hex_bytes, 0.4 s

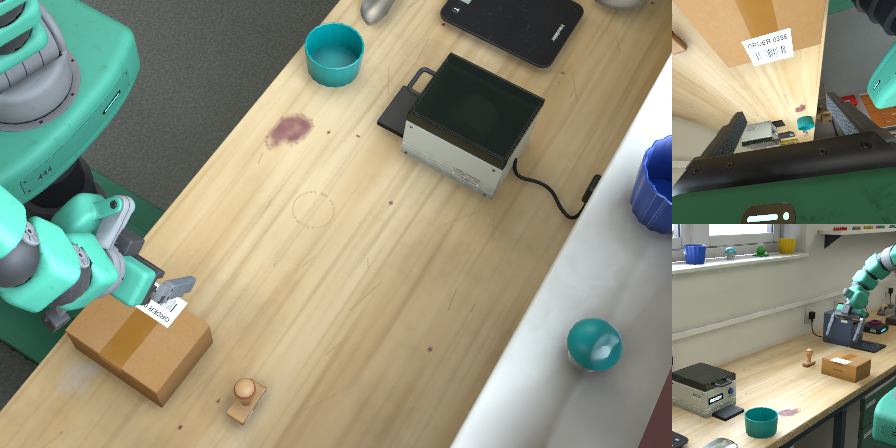R -198 1087 524, 31 82 48, -84 0 55, 110. Camera 1263, 4 88 47, 100 -4 0

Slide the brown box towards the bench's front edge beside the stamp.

done
